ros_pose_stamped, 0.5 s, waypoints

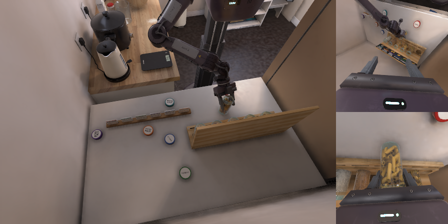R 526 -81 86, 63 20 -75, -30 95 0, 57. L 333 67 543, 46 -45 -76, -9 83 -54, 80. Base. Camera 971 -427 862, -50 1 -87, 10 99 -4
right_pose: {position: {x: 0.5257, y: -0.0808, z: 0.0857}, orientation: {x: -0.142, y: 0.924, z: 0.054, w: 0.350}}
right_gripper: {position: 0.0574}
left_pose: {position: {x: 0.3331, y: 0.0669, z: 0.5426}, orientation: {x: -0.110, y: 0.933, z: -0.265, w: 0.218}}
left_gripper: {position: 0.0800}
base: {forward: 0.0000, left: 0.0000, turn_left: 0.000}

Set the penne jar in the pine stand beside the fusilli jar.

right_pose: {position: {x: 0.5548, y: 0.0940, z: 0.1288}, orientation: {x: -0.127, y: 0.924, z: 0.050, w: 0.356}}
right_gripper: {position: 0.0491}
left_pose: {position: {x: 0.3328, y: 0.0685, z: 0.5426}, orientation: {x: -0.110, y: 0.933, z: -0.265, w: 0.218}}
